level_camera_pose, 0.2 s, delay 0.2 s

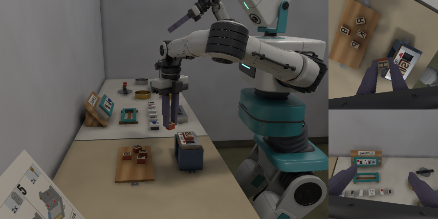R 38 36 1451, -80 59 8, 9 -1 100, 128. L 23 347 896, 0 100 0, 77 0 64, 26. Base. Camera 505, 0 31 95, 100 0 0
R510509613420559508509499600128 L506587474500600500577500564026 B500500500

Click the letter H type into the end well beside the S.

L519589482500600501599500515014
